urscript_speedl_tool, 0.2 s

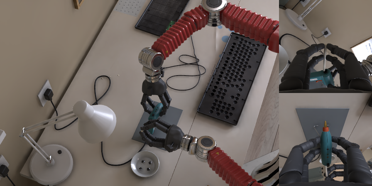R -13 1599 951, 7 92 -39, 93 -20 -31, 22, tips 18 -18 146, 18 21 146, -18 22 146, -18 -19 146. L -59 1534 830, -92 2 38, 21 -81 55, 2, tips 18 9 146, 18 -9 146, -18 -11 146, -18 8 146. Camera 1671, -4 84 54, 100 5 0

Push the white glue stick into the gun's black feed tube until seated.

speedl(in_tool([0.000, 0.000, 0.000, 0.00, 0.00, 0.00]), a=5) # right
rq_move(240) # right
set_thumb([0.000, 0.000, 0.000]) # right
set_index([0.000, 0.000, 0.000]) # right
set_middle([0.000, 0.000, 0.000]) # right
set_ring([0.000, 0.000, 0.000]) # right
speedl(in_tool([-0.004, 0.004, 0.000, 0.01, 0.00, -0.09]), a=5) # left
rq_move(255) # left
set_thumb([0.000, 0.000, 0.000]) # left
set_index([0.000, 0.000, 0.000]) # left
set_middle([0.000, 0.000, 0.000]) # left
set_ring([0.000, 0.000, 0.000]) # left
